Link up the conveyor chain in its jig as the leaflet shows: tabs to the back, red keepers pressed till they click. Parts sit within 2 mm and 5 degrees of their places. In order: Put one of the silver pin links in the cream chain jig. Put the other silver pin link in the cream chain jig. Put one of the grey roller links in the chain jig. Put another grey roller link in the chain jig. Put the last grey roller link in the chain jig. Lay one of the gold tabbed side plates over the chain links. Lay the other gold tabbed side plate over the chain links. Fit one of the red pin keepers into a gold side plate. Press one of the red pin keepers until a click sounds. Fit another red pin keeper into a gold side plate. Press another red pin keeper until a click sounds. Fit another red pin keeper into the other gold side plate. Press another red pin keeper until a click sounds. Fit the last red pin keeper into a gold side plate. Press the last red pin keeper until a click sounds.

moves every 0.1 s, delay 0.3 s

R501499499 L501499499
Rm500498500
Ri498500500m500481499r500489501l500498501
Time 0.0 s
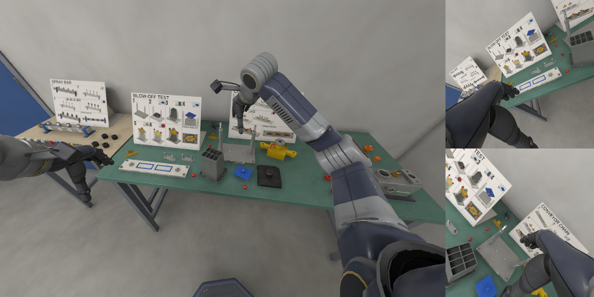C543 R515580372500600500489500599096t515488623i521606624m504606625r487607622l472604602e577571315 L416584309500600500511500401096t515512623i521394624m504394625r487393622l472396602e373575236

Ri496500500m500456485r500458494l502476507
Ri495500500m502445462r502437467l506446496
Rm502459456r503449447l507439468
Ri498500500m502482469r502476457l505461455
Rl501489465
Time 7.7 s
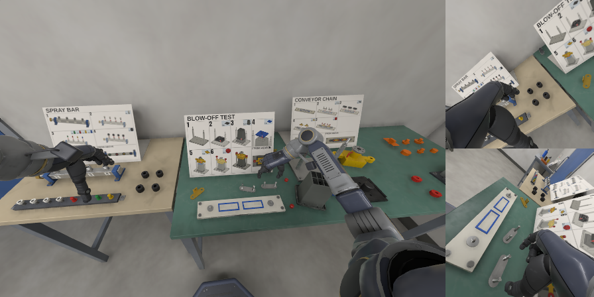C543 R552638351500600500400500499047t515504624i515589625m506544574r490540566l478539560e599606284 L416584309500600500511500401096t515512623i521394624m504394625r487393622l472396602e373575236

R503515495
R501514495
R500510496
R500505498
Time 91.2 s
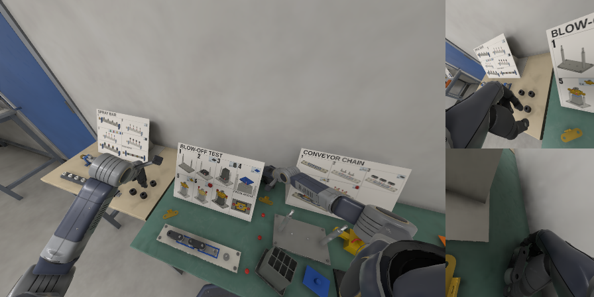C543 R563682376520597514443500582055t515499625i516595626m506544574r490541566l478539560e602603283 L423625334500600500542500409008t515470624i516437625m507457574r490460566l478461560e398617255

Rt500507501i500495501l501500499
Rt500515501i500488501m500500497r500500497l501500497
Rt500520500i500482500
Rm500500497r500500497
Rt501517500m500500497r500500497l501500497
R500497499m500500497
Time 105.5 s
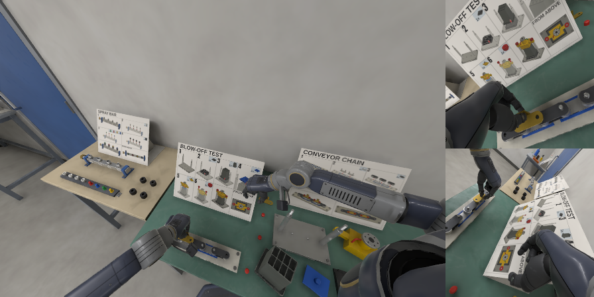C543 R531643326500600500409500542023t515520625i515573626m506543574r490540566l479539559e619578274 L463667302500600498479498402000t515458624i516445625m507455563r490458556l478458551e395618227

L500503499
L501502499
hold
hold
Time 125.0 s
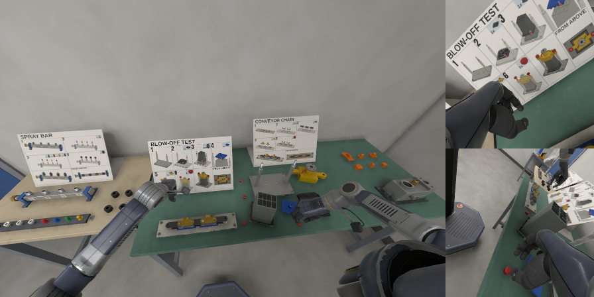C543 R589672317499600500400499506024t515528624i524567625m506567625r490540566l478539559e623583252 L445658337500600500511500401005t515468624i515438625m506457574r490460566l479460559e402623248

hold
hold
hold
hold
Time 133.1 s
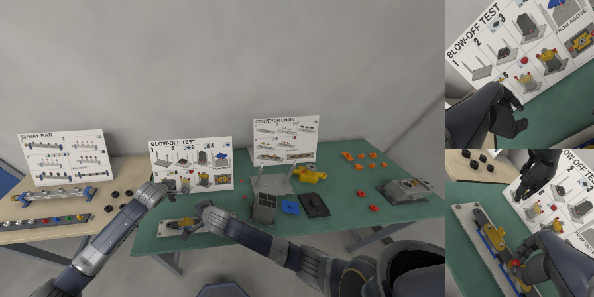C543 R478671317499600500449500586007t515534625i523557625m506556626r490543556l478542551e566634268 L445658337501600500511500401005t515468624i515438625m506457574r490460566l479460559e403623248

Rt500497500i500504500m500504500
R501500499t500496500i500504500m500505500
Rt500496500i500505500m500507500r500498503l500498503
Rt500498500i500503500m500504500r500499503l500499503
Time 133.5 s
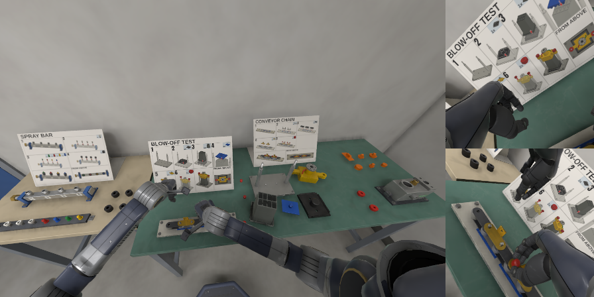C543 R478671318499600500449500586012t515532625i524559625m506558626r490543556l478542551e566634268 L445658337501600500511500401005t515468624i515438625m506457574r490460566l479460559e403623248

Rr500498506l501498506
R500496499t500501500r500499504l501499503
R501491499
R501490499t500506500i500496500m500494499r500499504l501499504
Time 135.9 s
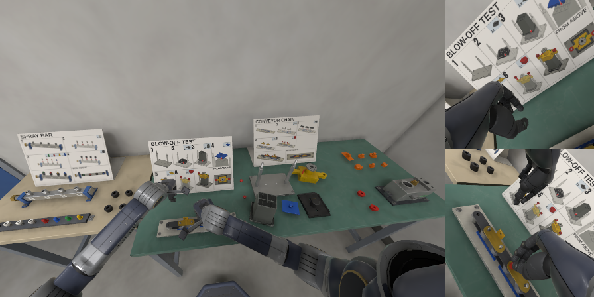C543 R478667317499600500449500586000t515542624i523552625m506550625r490541560l479540555e565633269 L445658337501600499511499401005t515468624i515438625m506457574r490460566l479460559e403623248

Ri500506500r500500502
Rr500500502l500501501
hold
Lt500504501i500494502m500500504
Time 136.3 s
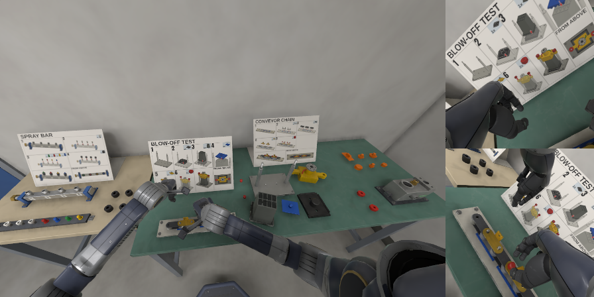C543 R478665317499600500449499586023t515528625i524565626m506566625r490541565l478538558e565633270 L445658337501600500511500401005t515468624i515438625m506457574r490460566l479460559e403623248

Lt500516503i500482503m499498518
Lt500532501i503469501m499479540
Lt501535498i506466498m499447545
Lt501529496i506475497m501447531
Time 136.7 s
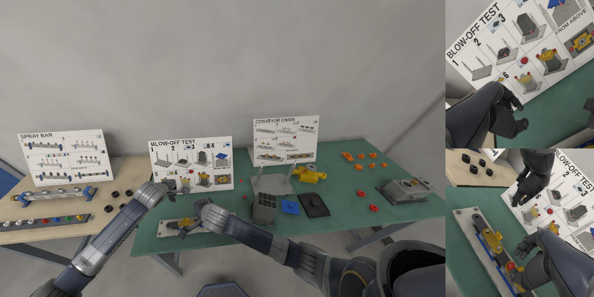C543 R478665317499600500449499586026t515526624i524567626m506567625r490541566l478539559e565633270 L445658337501600500511499401009t514470625i515435627m506457576r490460566l479460559e403623248

Li506486497m501460511
Lm501481500
hold
hold
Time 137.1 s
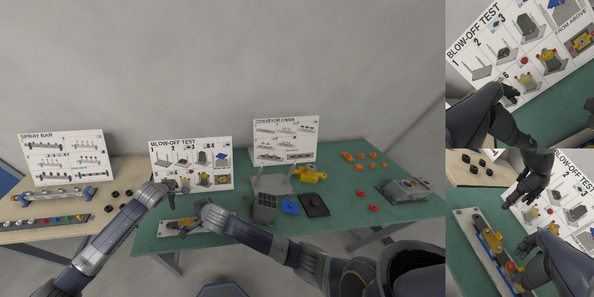C543 R478665317499600500449499586026t515526624i524567626m506567625r490541566l478539559e565633270 L445658337501600500511499401091t515508624i521398625m505407626r490460566l479460559e403623248

R508493507500502500500 Lt500495501i500506501m500506500
R517486515500506500500 Lt500489501i500512501m500513500
R525480524500510500500e507495509 Lt500485501i500513500m500513500
R530477529500513500500e508493513 Lt500487500i500511500m500512500
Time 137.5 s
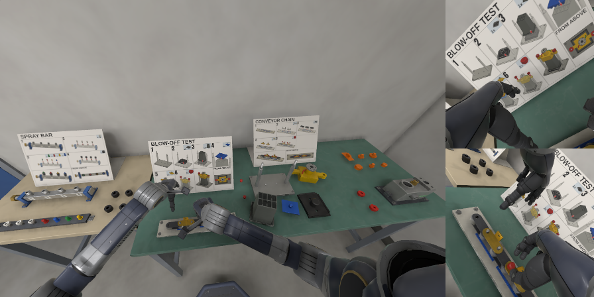C543 R478665317499600500449500586026t515526624i524567626m506567625r490541566l478539559e565633270 L445658337501600500511500401096t515512623i524394624m506394625r490460566l479460559e403623248

R533474532500514500500e507492515 Lt499488500i500512500m500512500
R534474532500515500500e506491516 L502500498t499487500i500513500m500512500
R533473533500515500500 L511501496t500487500i500512500m500512500
R533473533500515499500 L521503494t500489500i500512500m500512500
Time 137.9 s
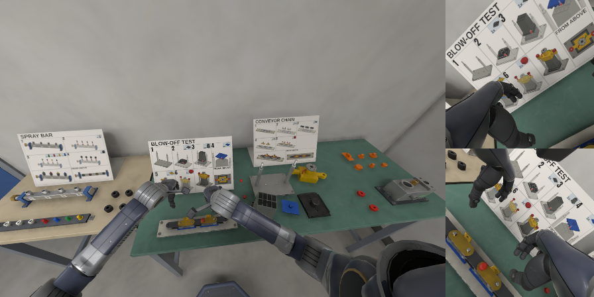C543 R489656329499600500464499593026t515526624i524567626m506567625r490541566l478539559e567631273 L445658337501600500511500401070t516496624i524410625m506410625r490460566l479460559e403623248

R534473532500515499500 L533506491t500491500i500512500m501512500
R534473532500514500500 L542508489t500491500i500505500m501505500e517509510
R534473533500514500500 L546508487t500497500i500504500m500505500e519508513
R533474532500515499500 L547509487t500497500e522508514
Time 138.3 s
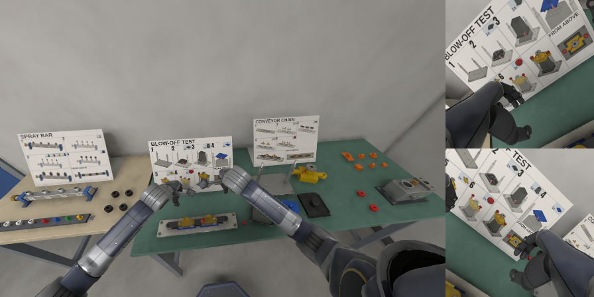C543 R504644344500600500486500599026t515526624i524567626m506567625r490541566l478539559e570627281 L451659335501600500511500401040t515481624i524426625m506426625r490460566l479460559e405624248

R530476530500515499500 L547509487i500503500m500502500e524507515
R527478527501514500500 L547509487t501493498i499505499m500503499r500500498l500500499e524506517
R521482520501510500500 L547509487t500498500i500501500m500501500r500501500l500501500e525504518
R514487513500507500500 L547509487i500499500m500500501r500500501e526502520
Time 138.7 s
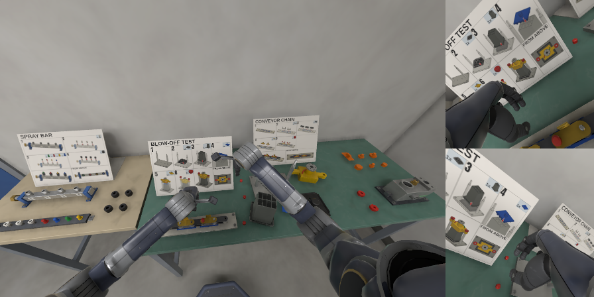C543 R518633358500600500508500600026t515526624i524567626m506567625r490541566l478539559e572620290 L471663330500600499511499401028t515476625i524432625m506432625r490460566l479460559e413628253

R507493506 L547508487m500499501l500500501e527499522
R502498501 L546508487501500500500t500501500e528497523
L546509487e531495523
R500500499 L546509487e533494522
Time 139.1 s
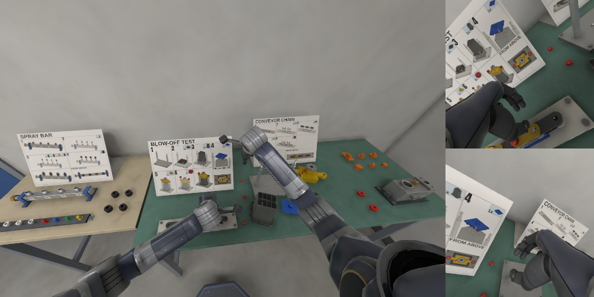C543 R526626367499600500522500597026t515526624i524567626m506567625r490541566l478539559e573614296 L492667325500600499511499401025t515473624i524434625m506433626r490460566l479461559e424630261

L542507488500500500500e532493519
L537506489e530493515
L528505491e523494510
L519503494
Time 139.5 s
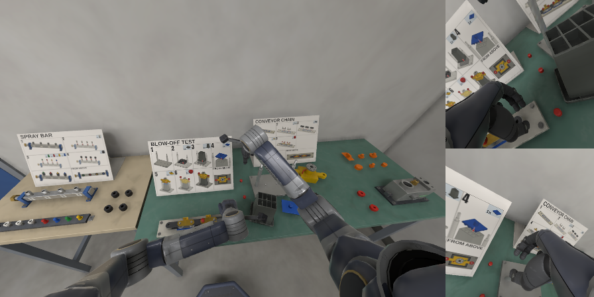C543 R527626367500600500522500597026t515526624i524567626m506567625r490541566l478539559e573614296 L512671320500600500512500401026t515474624i524433625m506433626r490460566l479461560e438628271

L510501496
hold
hold
hold
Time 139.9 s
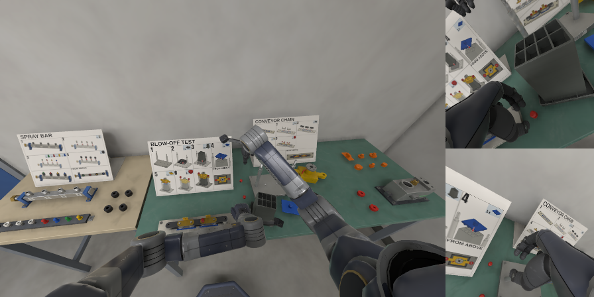C543 R527626367500600500522500597026t515526624i524567626m506567625r490541566l478539559e572614296 L523673317499600500512500401026t515474624i524433625m506433626r490460566l479461560e448626276

hold
hold
R498499498
hold
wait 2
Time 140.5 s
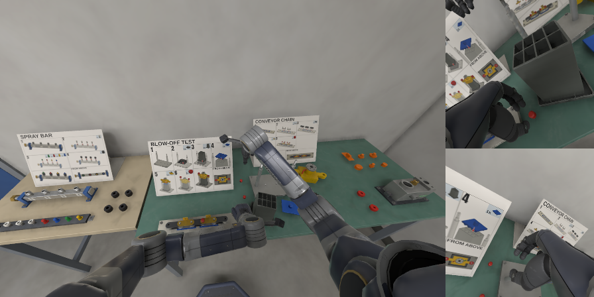C543 R527626367500600500522500597026t515526624i524567626m506567625r490541566l478539559e573614296 L524673317500600500512500401026t515474624i524433625m506433626r490460566l479461560e449625276

L501505500
L503510502501499499500
L503514501
L502515500500500500500
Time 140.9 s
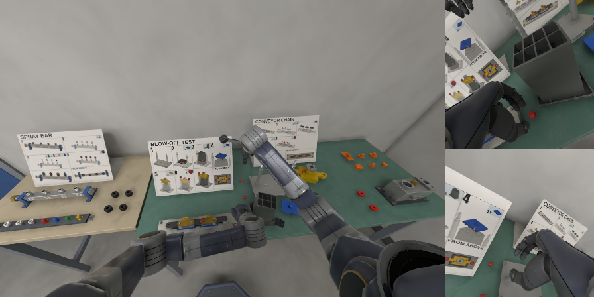C543 R526626367500600500522500598026t515526624i524567626m506567625r490541566l478539559e572614296 L524673317500600500512500401026t515474624i524433625m506433626r490460566l479461560e449625276

L501513499
L500509499t500496500i500504500m500505499
L500505499t500495500i500505500m500506499
Li500505500m500506500
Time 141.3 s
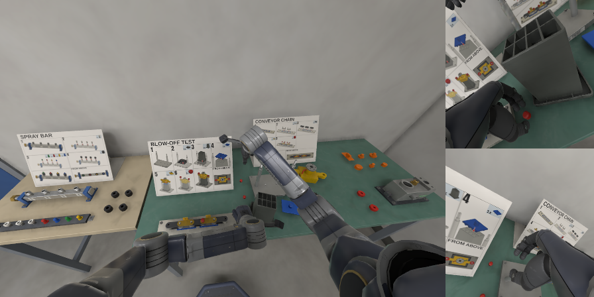C543 R526626367500600500522500597026t515526624i524567626m506567625r490541566l478539559e572614296 L525679317500600500512500401026t515474624i524433625m506433626r490460566l479461560e451626275

Lt500496500i500505500m500505500
Lt500496500i500505500m500505500
Lt500496500i500505500m500505500
Lt500498500i500505500m500505500
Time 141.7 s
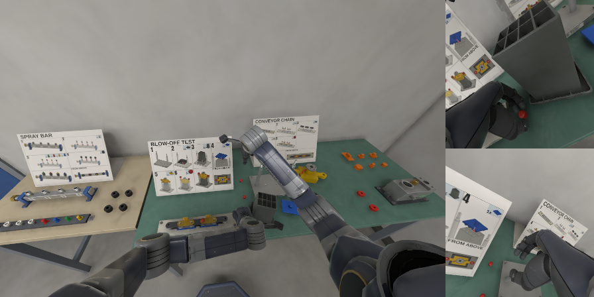C543 R526626367500600500522500597026t515526624i524567626m506567625r490541566l478539559e572614296 L525682318500600500512500401017t515470624i524437625m506438625r490460566l479461560e451626275

Lt500499500i500501500m500501500
Lt500494498i499502499m500502498r500500499l500500499
Lt501489497i499503498m500503498r500500497l500500497
Lt501487496i499505498m500505497l501500497
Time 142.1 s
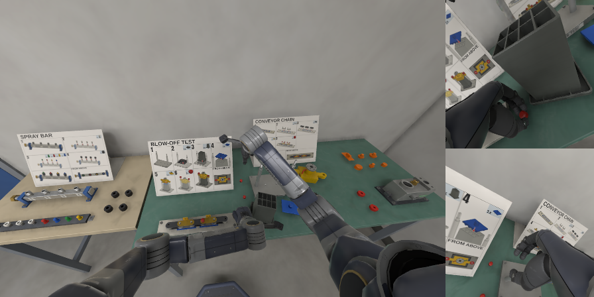C543 R526626367500600500522500597026t515526624i524567626m506567625r490541566l478539559e572614296 L525682318500600500512500401010t515468625i524442626m506443626r490460566l479461560e451626275

Lt501489497r500500497
Lt501489497i499506498m499506498r500500497l501499498
L499498499r500500497l501500498
L499487499r500500497l500500498
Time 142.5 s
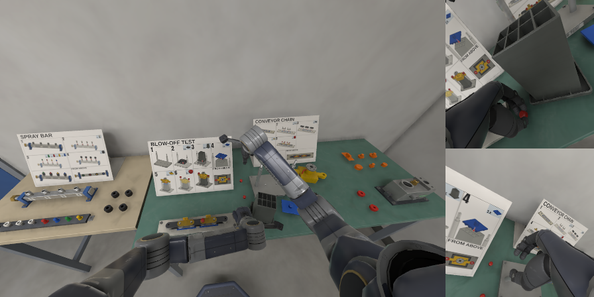C543 R526626367500600500522500597026t515526624i524567626m506567625r490541566l478539559e572614296 L525682317500600500512500401008t515466624i524442625m507443625r490460564l479461557e451626274

L498476499r500500497l500500498
L489473500e489498504
L479476500500502500500i498506498r500499497l500499498e479501500
L473482500500507500500
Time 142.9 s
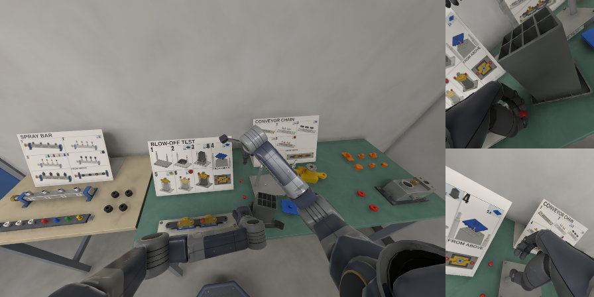C543 R526626367500600500522500597026t515526624i524567626m506567625r490541566l478539559e572614296 L525678317500600500512500401008t515466624i524442625m506443625r490460560l479460555e451626275

L470487500500512500500
L469491500500515500500r499499499l500499499
L469492499500517501500e463503481
L469493499500517501500e463500482
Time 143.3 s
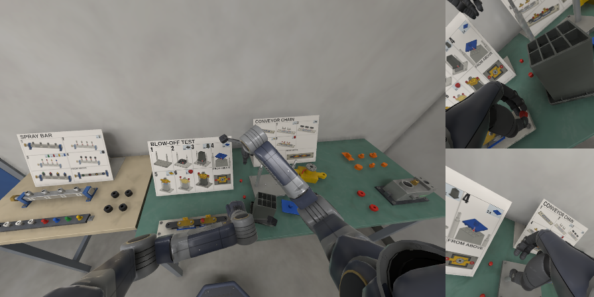C543 R526626367500600500522500598026t515526624i524567626m506567625r490541566l478539559e572614296 L516669318500600500505500400008t515466624i524442625m506444625r491459557l479459552e442627274

L469494500500516500500r500499499l500499499e464497482
L468496500500512500500e467495483
L468499500500507500500e471494485
L475506500
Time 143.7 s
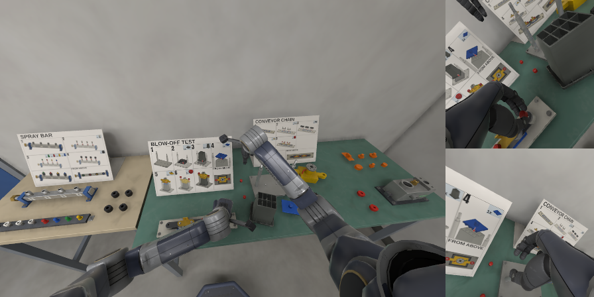C543 R526626367500600500522500598026t515526624i524567626m506567625r490541566l478539559e572614296 L503666318500600500480500402008t515466624i524442625m506444625r490458557l478458552e426629265

L484510500
L492507499
hold
hold
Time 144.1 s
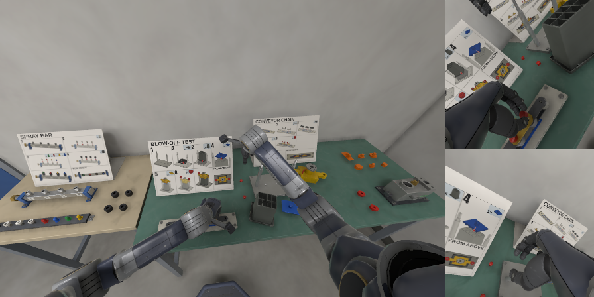C543 R526626367500600500522500598026t515526624i524567626m506567625r490541566l478539559e573614296 L491667318500600501471501404008t515466624i524442625m506444625r490458556l478458551e414627257

hold
L501502500500500501500
L501504500t500489496m500505497r500499500
L501504499
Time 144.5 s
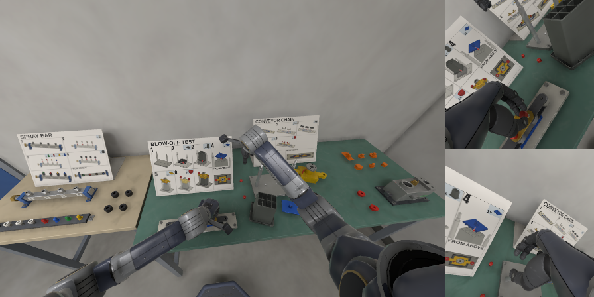C543 R526626367500600500522500597026t515526624i524567626m506567625r490541566l478539559e572614296 L490668318500600500471500404008t515466624i524442625m506444625r490458556l478458551e412626256

L501503499
L500503499
L500503499
hold
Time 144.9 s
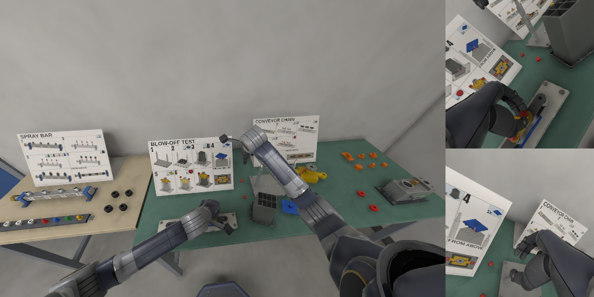C543 R526626367500600500522500597026t515526624i524567626m506567625r490541566l478539559e573614296 L490669318499600500471500404008t515466624i524442625m506443625r490457556l478458551e413627256

hold
hold
L500501499
L499502499t500492498i499504499m500504499
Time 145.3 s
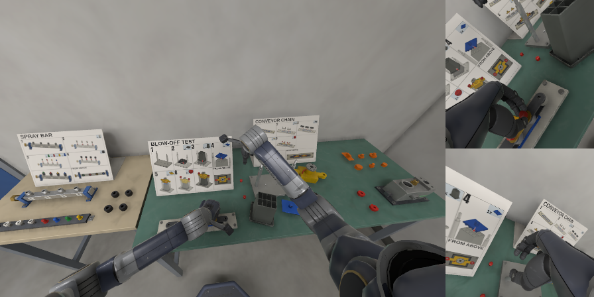C543 R526626367500600500522500597026t515526624i524567626m506567625r490541566l478539559e573614296 L490670319499600500471500404008t515466624i523443625m506443625r490457556l478458551e413627256

L499502499t500497499i500501499m500501499
L500501499t500501500i500499500m500499500
L500501499t500502500i500498500m500498500
Lt500503500i500497500m500497500
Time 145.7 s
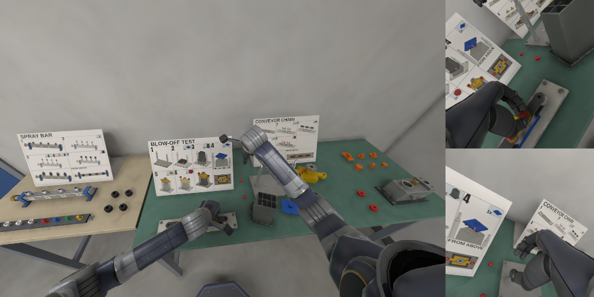C543 R526626367500600500522500597026t515526624i524567626m506567625r490541566l478539559e573614296 L490671319499600500471500404008t515466624i523442625m506443625r490457556l478458551e413627256

Lt500503500i500496500m500496500
hold
L500498499i500497500m500496500r500502503l501502503
L500493499l501503504
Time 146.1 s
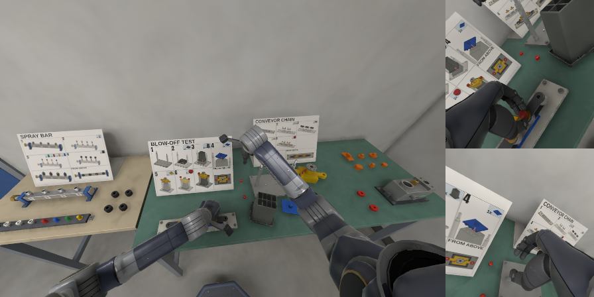C543 R526626367500600500522500597026t515526624i524567626m506567625r490541566l478539559e573614296 L490672319499600500471500404014t514469624i524440625m506441625r490457556l478458551e413627256

L500489499t501496500i500504500m500504500r500502509l501503508
L500490498t501495500m500504500r500501508
L500493498i500505500m500504500
L500496499t500496500i500505500m500505500
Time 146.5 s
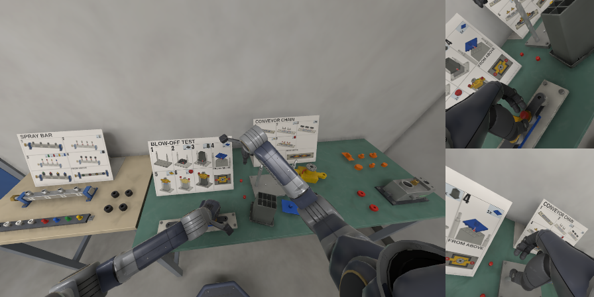C543 R526626367500600500522500597026t515526624i524567626m506567625r490541566l478539559e573614296 L490670319499600500471500404019t514470624i524436625m506437625r490459559l479460554e413627256

Lt500497500i500505500
L500501499t500497500i500505500m500505500
L500502499t500496500i500505500m500505500
L500504499t500496500i500504500m500505500
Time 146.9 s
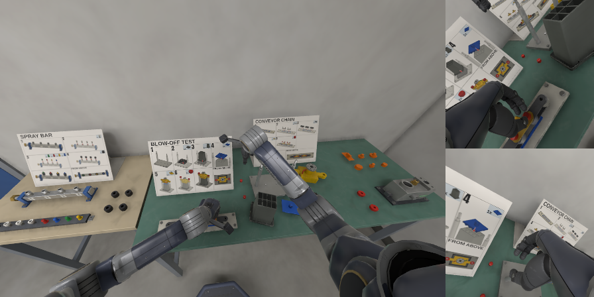C543 R526626367500600500522500597026t515526624i524567626m506567625r490541566l478539559e573614296 L490667318499600500471500404007t515465624i524443625m506443625r490460566l479461559e413627256

L500505499t500496500
L500507498t500496500
L500508497t500498499i499502499
L501509497t500493498i499504499m500503499r500500498l500500499
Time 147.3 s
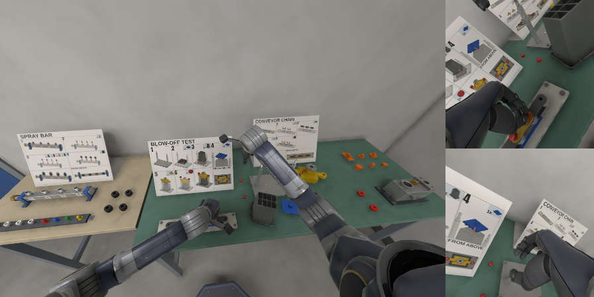C543 R526626367500600500522500597026t515526624i524567626m506567625r490541566l478539559e573614296 L490668319499600501471500404000t515461624i524448626m506449625r490460566l479461559e413627256

L501511498t501489496i498506498m500505498r500500497l500500497
Lt501488496i499507498m500505498l501500497
L500509497r500500497
L501504497r500500497l501499497
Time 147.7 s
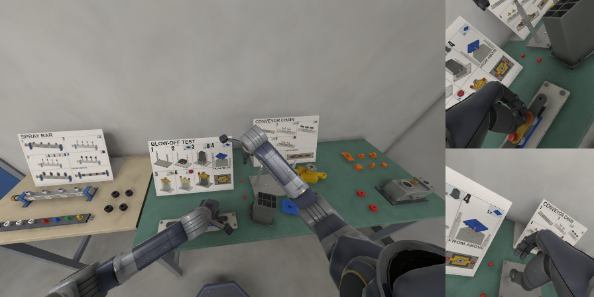C543 R526626367500600500522500597026t515526624i524567626m506567625r490541566l478539559e573614297 L490669319500600502471501404000t515460624i523450625m506450624r490460565l479461559e414627256

L501498497i498504498l500500498
L501493498t500495498i499498500m500500499r499500500l500500499e499497506
L500489498t500507500i501490501m500489501r500500502l500500503
L500491498500501500500t500514500i501482500m500486501r500500504l500500504
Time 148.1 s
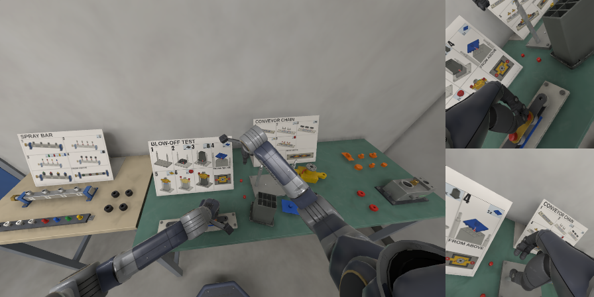C543 R526626367500600500522500597026t515526624i524567626m506567625r490541566l478539559e573614296 L490669319499600501471500404000t515459624i524452625m506451624r490460561l479461555e414627256

Lt500514501i500483500m500484501r500499503l500501503
Lr500500502l500500502
Lr500500502
hold
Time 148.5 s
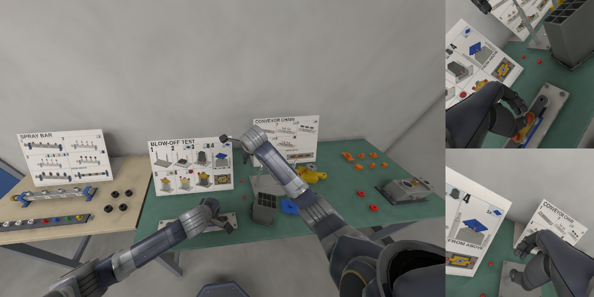C543 R526626367500600500522500597026t515526624i524567626m506567625r490541566l478539559e573614296 L491666318499600500470500405012t515467624i524441625m506440625r490460564l479461558e413626258

L504500503l500500501
L511502510500501500500
L520504517500504500500
L528506525500506500500
